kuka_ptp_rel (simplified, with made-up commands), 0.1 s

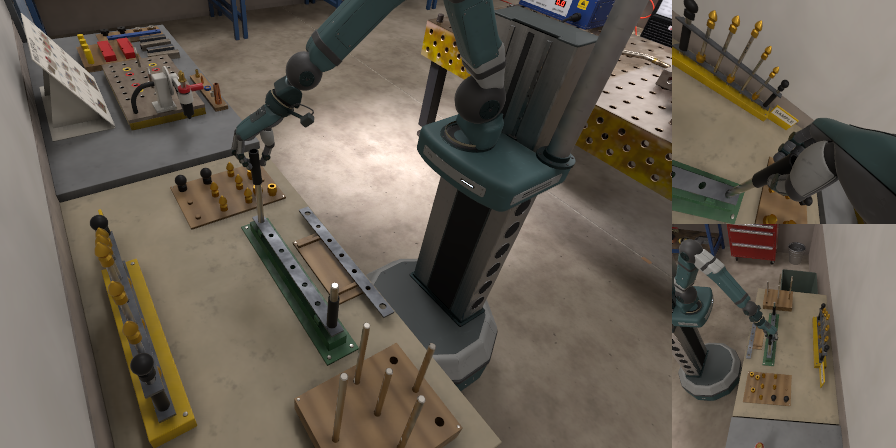R joints 22 19 117 7 -3, 559 -185 245, 0 -3 -100, 94 -33 1, 16, tips 15 33 124, 24 63 125, 6 64 125. Torso joints 628. Base. Camera 881 586 837, -43 -59 -69, -83 55 5

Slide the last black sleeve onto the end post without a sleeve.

PTP_REL {A1 0.00, A2 0.13, A3 0.17, A4 -0.30, A5 0.00}
GRIP(1.0)
